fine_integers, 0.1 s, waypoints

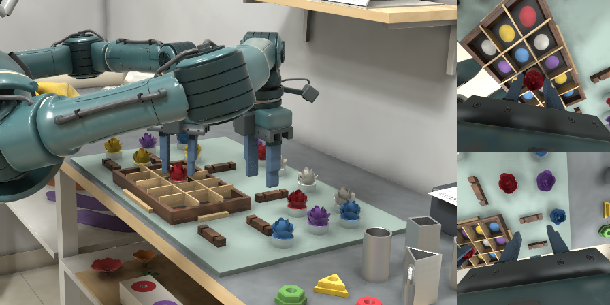R 475 -220 113, 4 1 -100, 1 -100 -1, 52. L 431 2 67, 0 0 -100, 71 -70 0, 40. Base. Camera -196 -1237 514, 49 82 -29, 86 -51 2
47492,-22031,11257,-31338,-106,-688,5197,43082,203,6688,-28984,-12095,-10,3951,0,0,0

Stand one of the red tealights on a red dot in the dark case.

47502,-22001,11266,-31339,-104,-689,5197,43137,193,5713,-29037,-12099,-51,3597,48,-5,5
